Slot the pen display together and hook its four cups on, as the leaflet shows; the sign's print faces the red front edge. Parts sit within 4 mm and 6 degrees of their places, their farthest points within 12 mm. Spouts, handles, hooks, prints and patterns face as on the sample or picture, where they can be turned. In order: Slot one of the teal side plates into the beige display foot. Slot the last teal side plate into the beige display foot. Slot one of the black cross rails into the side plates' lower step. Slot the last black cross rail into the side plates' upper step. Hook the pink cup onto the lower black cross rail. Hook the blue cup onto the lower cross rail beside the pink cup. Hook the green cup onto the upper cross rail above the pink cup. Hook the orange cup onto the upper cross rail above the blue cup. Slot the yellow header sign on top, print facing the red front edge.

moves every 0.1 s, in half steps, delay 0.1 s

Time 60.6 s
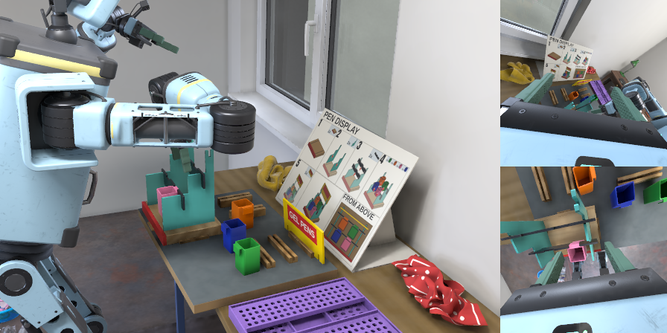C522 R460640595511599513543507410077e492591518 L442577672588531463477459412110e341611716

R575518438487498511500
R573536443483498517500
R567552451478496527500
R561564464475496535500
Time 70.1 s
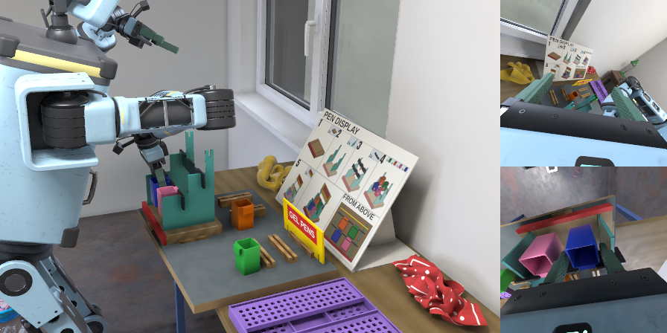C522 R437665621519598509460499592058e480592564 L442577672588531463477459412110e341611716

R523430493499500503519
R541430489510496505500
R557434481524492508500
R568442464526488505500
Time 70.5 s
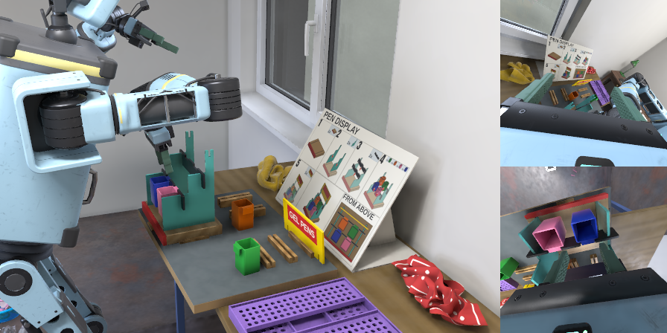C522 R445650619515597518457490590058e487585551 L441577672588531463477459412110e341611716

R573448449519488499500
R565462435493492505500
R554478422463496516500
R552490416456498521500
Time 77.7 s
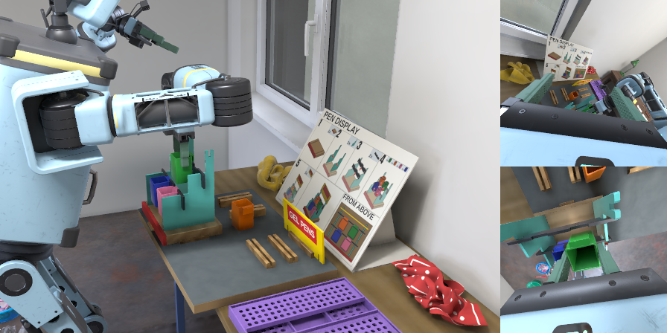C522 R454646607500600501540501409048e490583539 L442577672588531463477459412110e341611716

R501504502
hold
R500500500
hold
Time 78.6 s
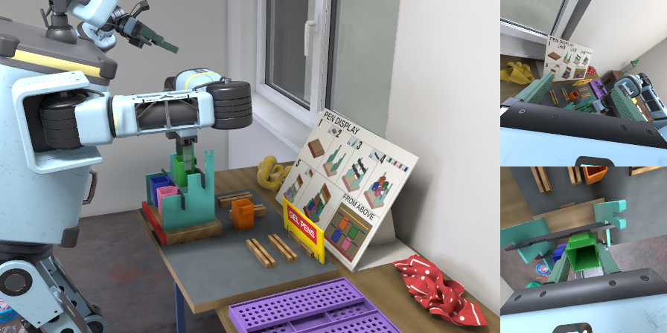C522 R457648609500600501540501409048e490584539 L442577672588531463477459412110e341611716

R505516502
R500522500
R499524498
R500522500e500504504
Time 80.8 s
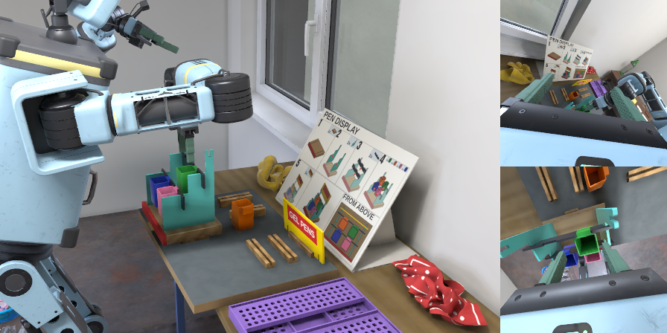C522 R458638613506599510529508405076e490578539 L442577672588531463477459412110e341611716

R546462555541564495500
R565478542531570503500e503498484
R578494526519572512500
R586510506514572514500
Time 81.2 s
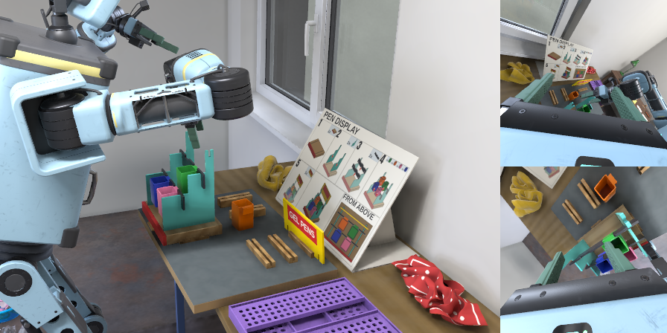C522 R470631623517594529481532407076e490577536 L442577672588531463477459412110e341611716

R584524490507570514500
R576536476489568515500
R567546468470566516500
R552554463457562516500
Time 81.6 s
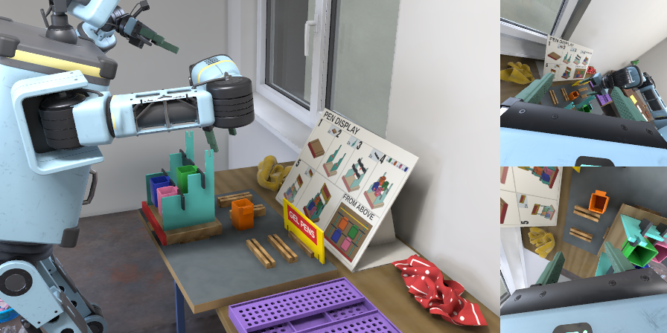C522 R487637620519597517434525429076e490582537 L442577672588531463477459412110e341611716

R543560460452554514500
R535574461465536509500
R526588467482516504500
R514590475494506500500
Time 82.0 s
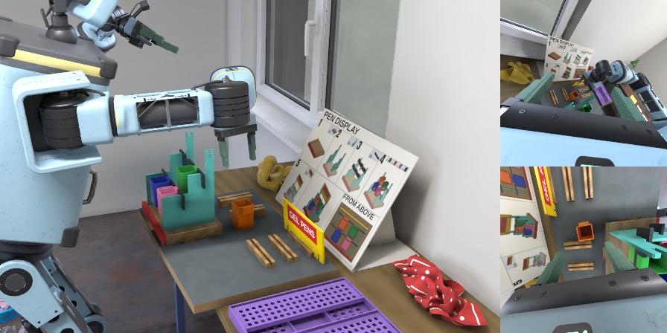C522 R496652612510598484412501452076e489589545 L442577672588531463477459412110e341611716

R503578486e499532498
R499558496
R500540500
R500524500
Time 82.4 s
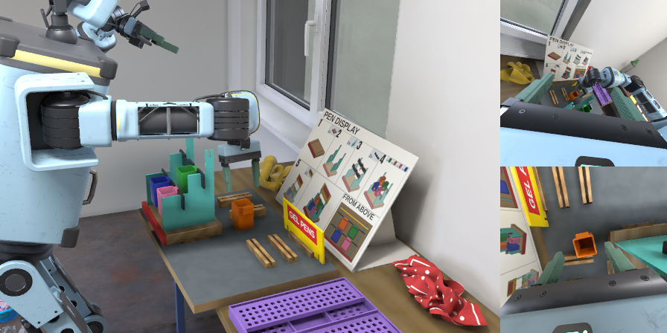C522 R497667610510598482412501453076e488595545 L442577672588531463477459412110e341611716

R500514500
hold
hold
hold
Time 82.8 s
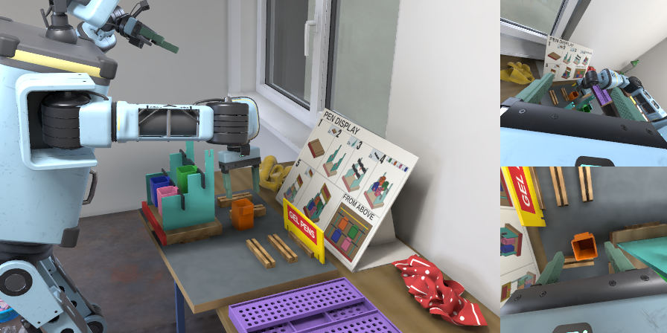C522 R497669609510598482412501453076e488596545 L442577672588531463477459412110e341611716

R500516500
R500534500
R500546500501498502500
R500544500
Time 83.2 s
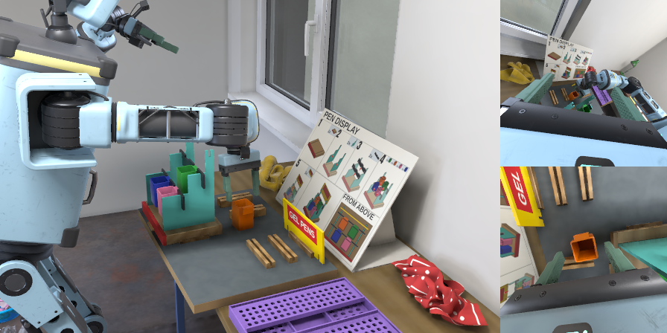C522 R497674610510598482412501453076e488599546 L442577672588531463477459412110e341611716

R499538498
R498528501
R500516500
hold
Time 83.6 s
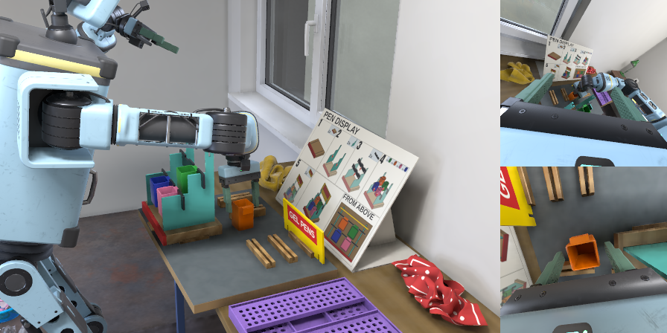C522 R497682610510598483412500452076e487603547 L442577672588531463477459412110e341611716

hold
R500498500500500500468
hold
hold
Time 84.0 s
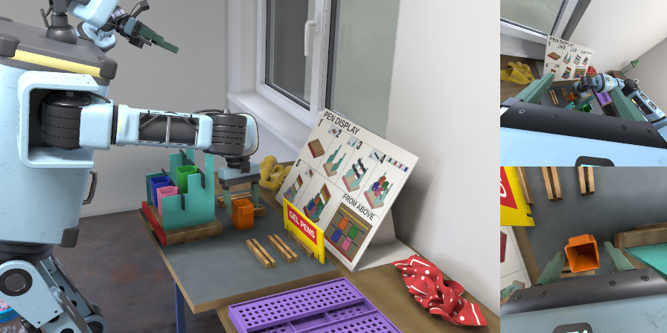C522 R497682609510598483412500452060e487603547 L442577672588531463477459412110e341611716

hold
hold
hold
R500500500500500500493
R500500500500500500504
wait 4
R500480500
R501458502
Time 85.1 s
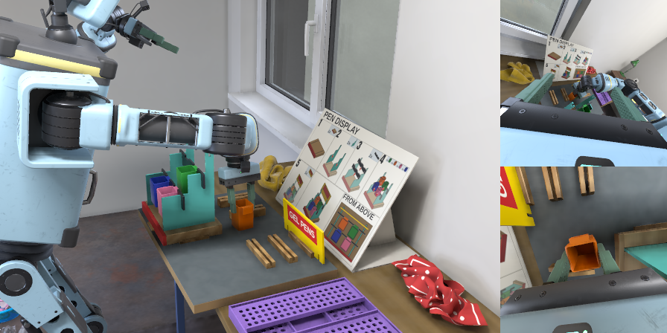C522 R497681609510598482412500452049e487602546 L442577672588531463477459412110e341611716

R501448508
R499450515
R497438531
R495426544502500499500
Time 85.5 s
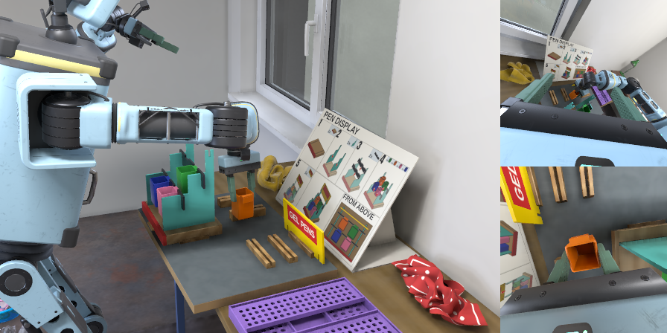C522 R497670612510598483412500452049e487596548 L442577672588531463477459412110e341611716

R487416552506496498500
R485412551511488496500
R479414546526472490500
R476420539540456487500
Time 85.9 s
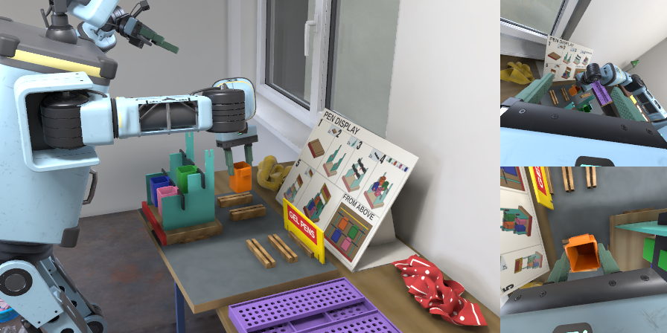C522 R494652623513599490416506447049e487587551 L442577672588531463477459412110e341611716

R468420529544446486500
R460420519537442484500e514466435
R449426506520440486500e507462455
R438432495504438488500e501460474
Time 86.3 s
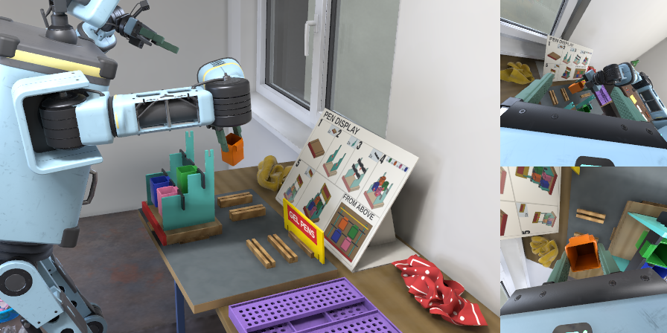C522 R486635628522594525445533423049e490579538 L442577672588531463477459412110e341611716

R430444484493436488500
R423456476486436486500
R417472473480438486500
R414490475474438486500
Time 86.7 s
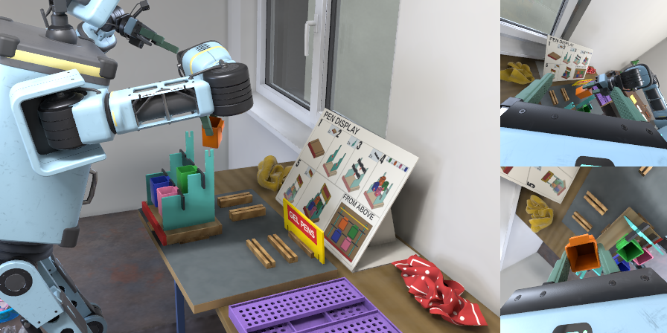C522 R471623624518594529490531406049e489572537 L442577672587531463477459412110e341611716

R416512482465440487500
R423530493463444486500
R433552510471460492500
R445568523482476496500e476518573
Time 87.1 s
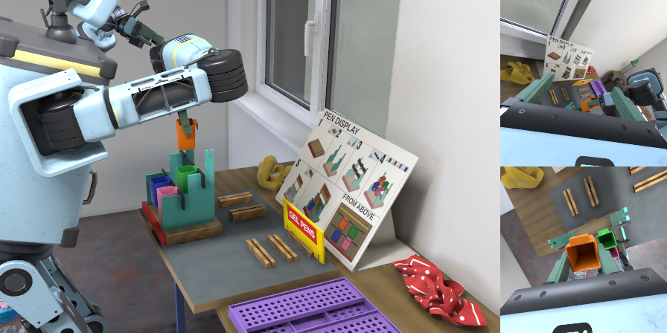C522 R453627621518597513534506406049e484570552 L442577672588531463477459412110e341611716

R465572520
R485564512499498498500
R496552506
R501538502
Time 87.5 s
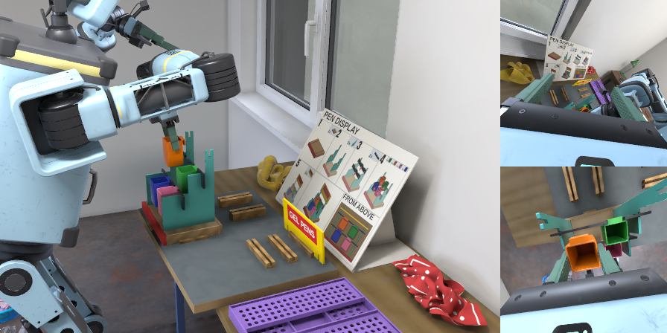C522 R447642625519598509540500408049e482576560 L442577672588531463477459412110e341611716

R500524500
R500512500
hold
hold
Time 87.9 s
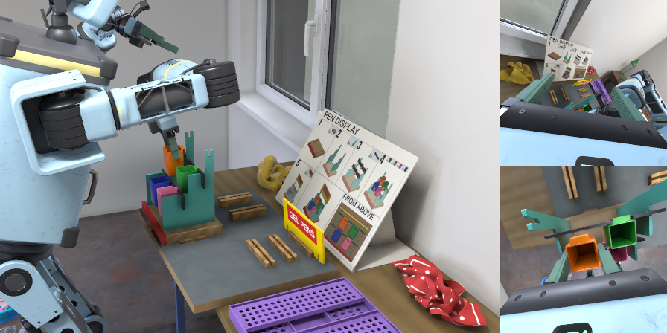C522 R447646625519598509540501408049e482578560 L442577672588531463477459412110e341611716

hold
R508504504
R515506507
R517508506
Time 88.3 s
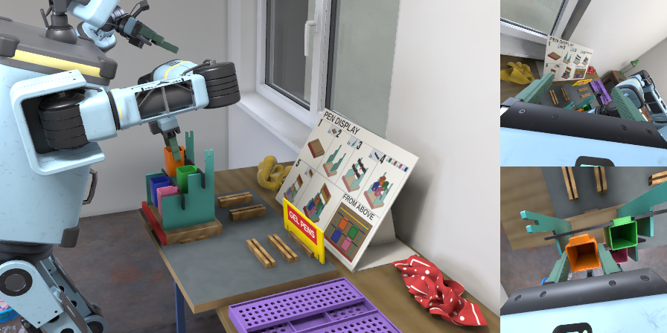C522 R448647626519598509540501408049e482579560 L442577672588531463477459412110e341611716

R512510504
R505516502
R501522502
R498524501
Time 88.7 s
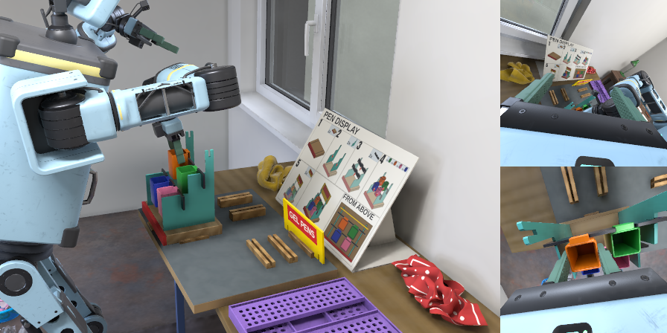C522 R450650626519598509540501408049e482581560 L442577672588531463477459412110e341611716

R500522500
R497522499499498503500
R497518499
R497510499
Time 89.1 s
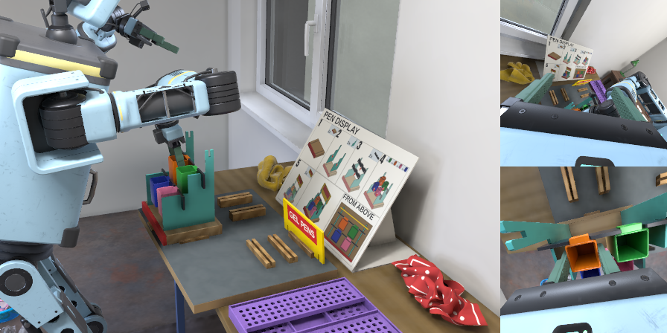C522 R450655627518598509541501409049e483584560 L442577672587531463477459412110e341611716

R497504499500500500500
hold
hold
R500500500500500500500
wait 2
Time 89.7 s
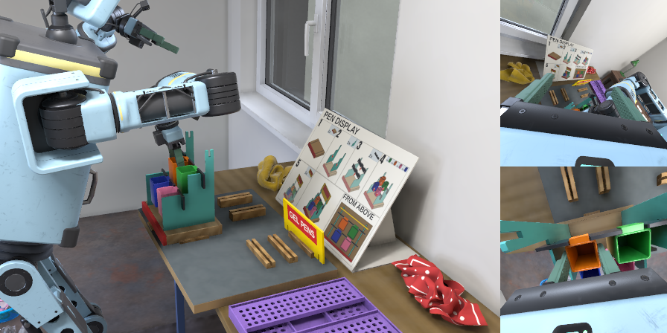C522 R450655627519598509541500409049e482584560 L442577672588531463477459412110e341611716

hold
R500500500500500500510
R498500501500500500509
hold
R497500499501500502500
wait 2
R500492500
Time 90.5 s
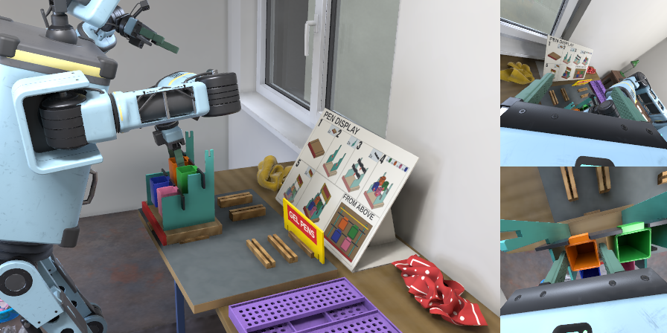C522 R450655626518598509541501409058e483584560 L442577672588531463477459412110e341611716

R502470499
R504450500
R508442499500498500500
R521446494504490499483
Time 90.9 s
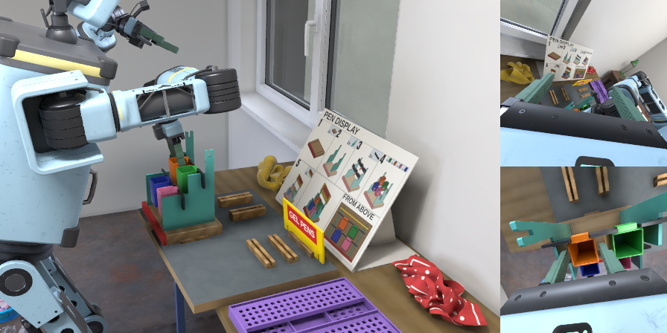C522 R450648626518598509541501409058e483579558 L442577672588531463477459412110e341611716

R547450489510476498500
R570458480512464498500
R586468474512454491500
R594476471508450486500
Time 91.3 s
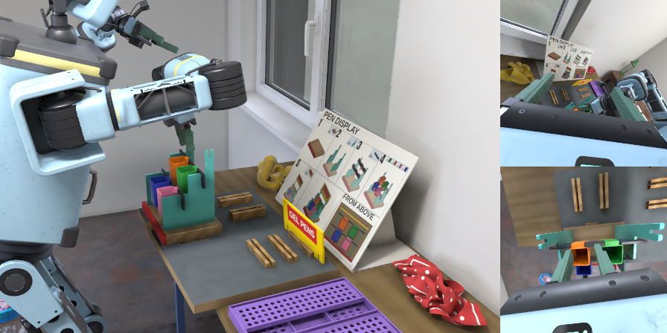C522 R462638623517596520559506419041e488576542 L442577672588531463477459412110e341611716

R596484466503452484500
R597490462495454481500e508492424
R599498456490454478500e503490435
R598504453486454480500
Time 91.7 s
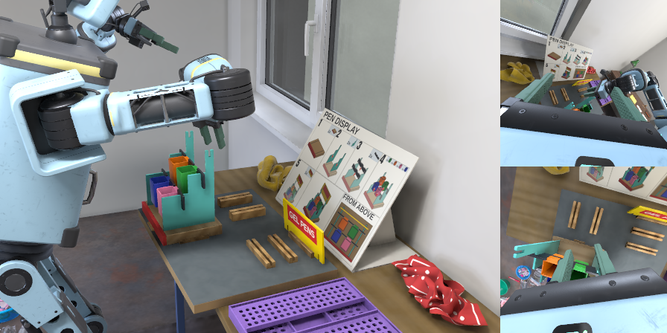C522 R483634616521594527584497445041e491574525 L442577672588531463477459412110e341611716

R594510448482456481500
R591514447480456482500
R588520445481454484500
R584528445485452489500
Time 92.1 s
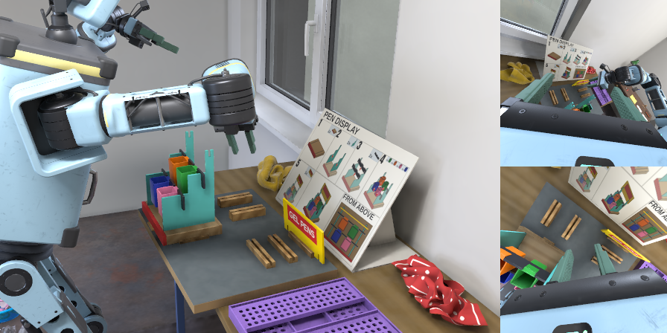C522 R503637604526594523595479477041e491576514 L442577672588531463477459412110e341611716

R580532446490448495500
R575534448495448504500
R568536453503448514500
R565538456508452521500
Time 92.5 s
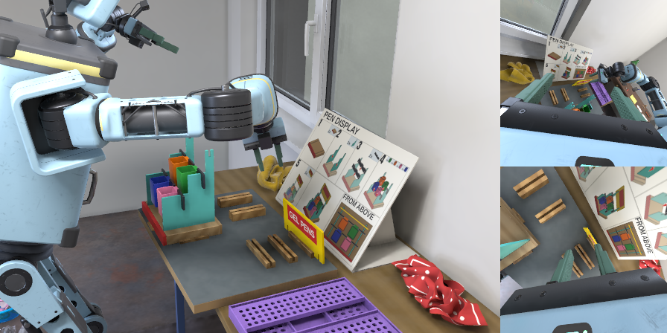C522 R520644593518595526596478514041e490583504 L442577672588531463477459412110e341611716

R565544456512458521500
R564550459513468518500
R553556465508482510500
R540554476
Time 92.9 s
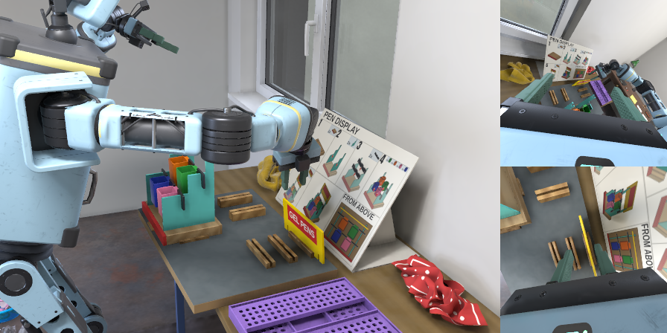C522 R534653584496593536592489539041e490593504 L442577672588531463477459412110e341611716

R521544488500498500500
R507530495
R500518500
R500510500
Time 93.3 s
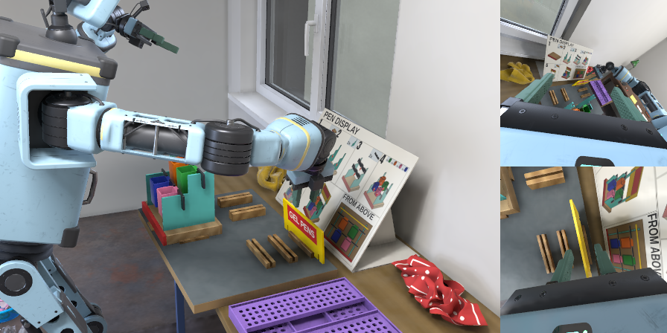C522 R538662581495593537591490540041e490597506 L442577672588531463477459412110e341611716

R500506500
R500502500
hold
hold
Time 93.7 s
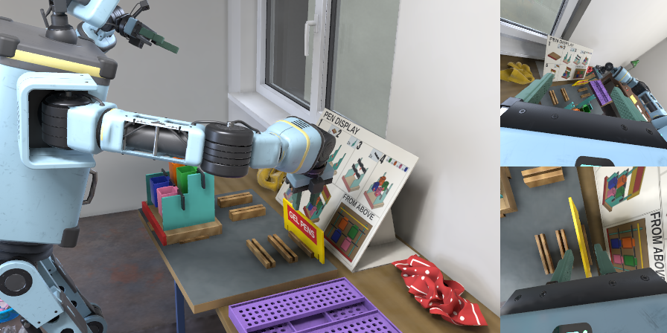C522 R538663581495593536591489540041e490597506 L442577672588531463477459412110e341611716

R500522500e499502503
R498544501
R498558501
R498556501
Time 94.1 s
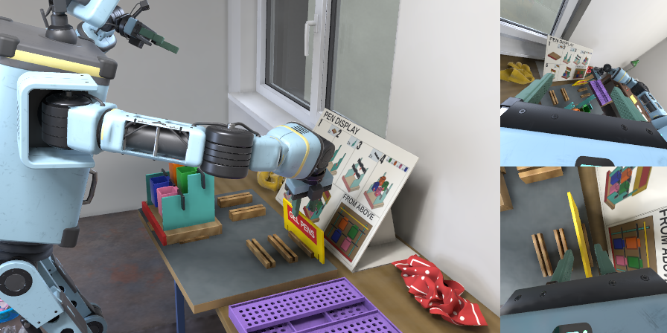C522 R538671582495593536591489540041e490600507 L442577672588531463477459412110e341611716

R500548500
R500536500
R500520500
hold
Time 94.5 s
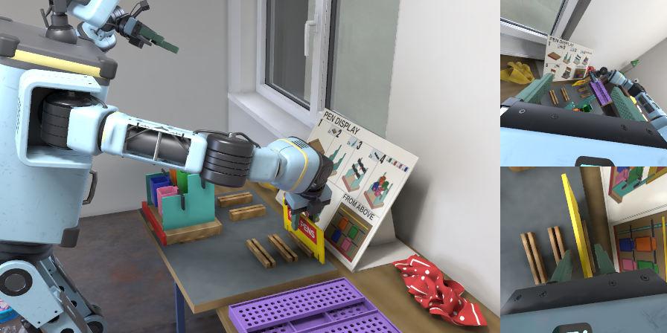C522 R538679581495593536591490540041e489604509 L442577672588531463477459412110e341611716

hold
R500498500500500500460
hold
R500500500
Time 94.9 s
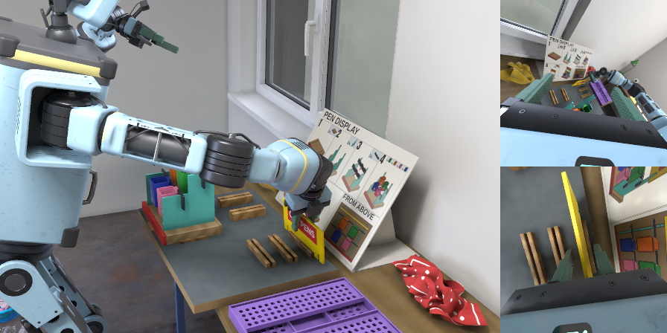C522 R538679582495593536591489540023e489604509 L442577672588531463477459412110e341611716

hold
hold
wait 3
R500480500
R498456501499500498500
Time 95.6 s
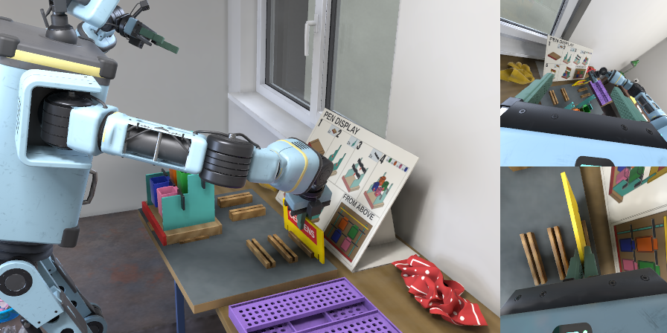C522 R538679582495593536591489540005e489604509 L442577672588531463477459412110e341611716

R488428509496502495500
R476418515495502491500
R464418524491504482500
R453422528486506475500
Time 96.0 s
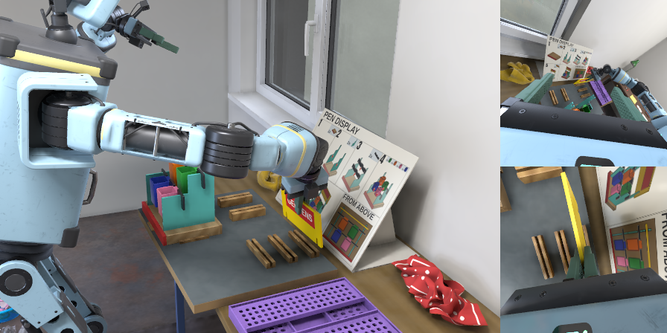C522 R534664584500594533591486539005e490594504 L442577672588531463477459412110e341611716

R444424534484506470500e501430502
R441426535486504469500
R439426538490502474500
R437428537493504481500
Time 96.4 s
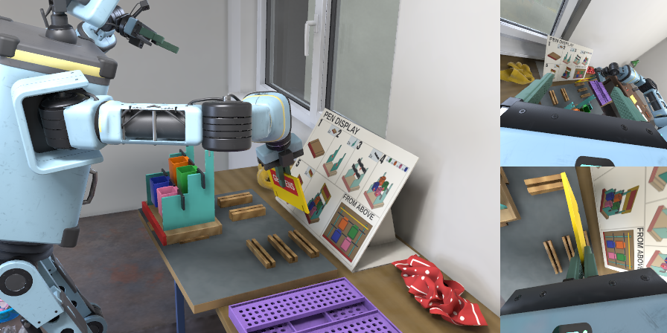C522 R522648591523595523587470538005e490580506 L442577672588531463477459412110e341611716

R435426537
R433426538502502499500
R433424538503500503500e496458523
R434424535504500505500e493452526
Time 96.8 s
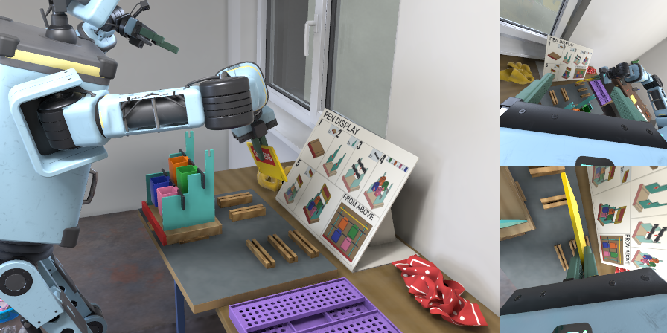C522 R508632599528593521586465537005e489571512 L442577672588531463477459412110e341611716

R434424535505500507500
R432424536506500511500
R426432541508498521500
R421440545510498533500
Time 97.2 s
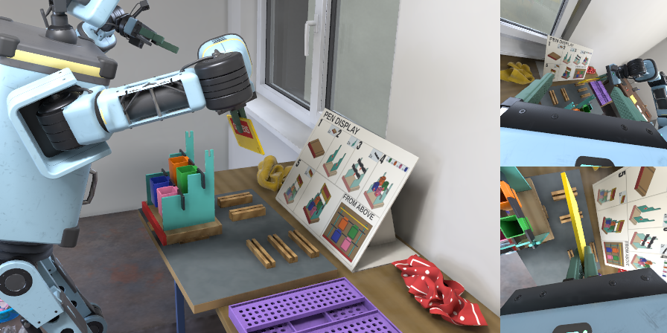C522 R493615607522594525588470536005e488563517 L442577672588531463477459412110e341611716

R414454549511494541500
R408470552510492543500
R414492549506492534500e502508544
R429510544504494522500
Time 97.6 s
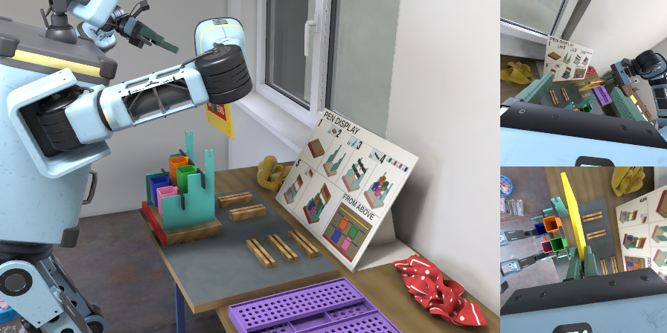C522 R474607617493595532592494539005e488564526 L442577672588531463477459412110e341611716

R456524530502498510500
R478532515
R493534503
R500530500
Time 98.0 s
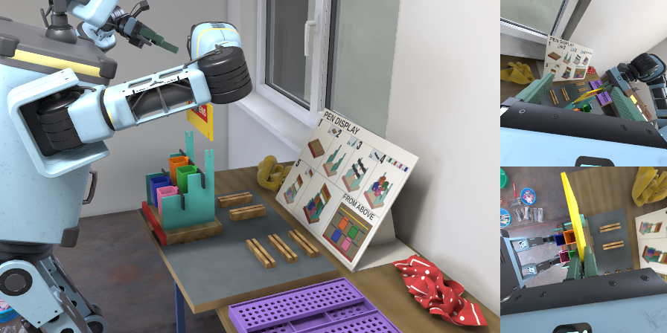C522 R465612623486594532592500540005e489567530 L442577672588531463477459412110e341611716

R502522499
R500512500
hold
R500500500
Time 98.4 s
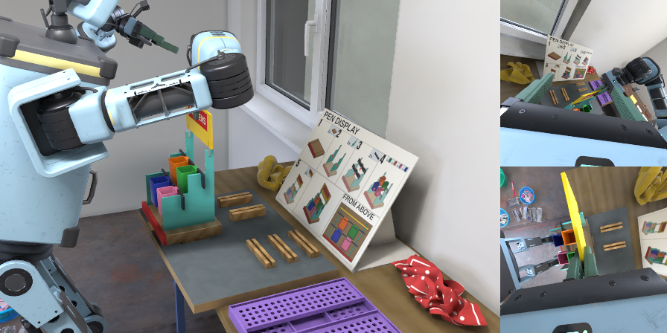C522 R465617623486594532592499540005e489568530 L442577672588531463477459412110e341611716

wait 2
R500500500
R499504498
R499508498
R499510498
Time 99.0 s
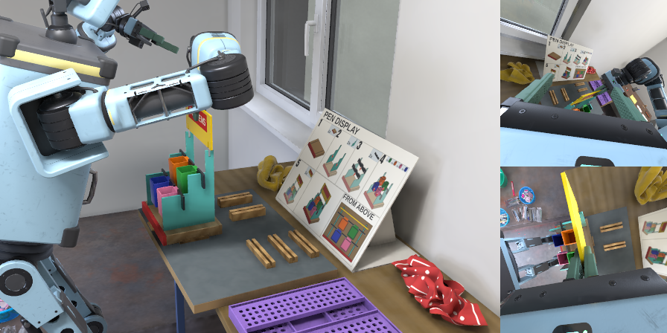C522 R465618623486594532592499540005e489569530 L442577672588531463477459412110e341611716

R500510500
R500510500
R500510500
R500512500
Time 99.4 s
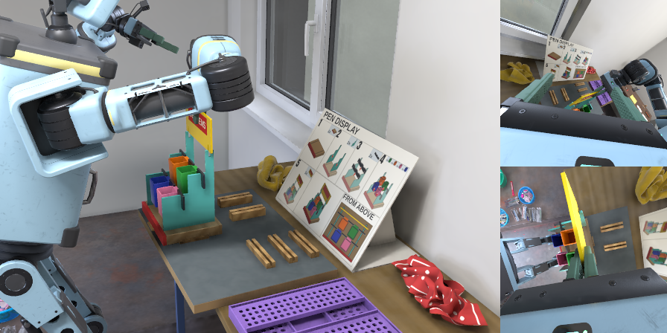C522 R465620623486593533592499540005e489570530 L442577672588531463477459412110e341611716

R498514501
R498514501
R500514500
R500514500
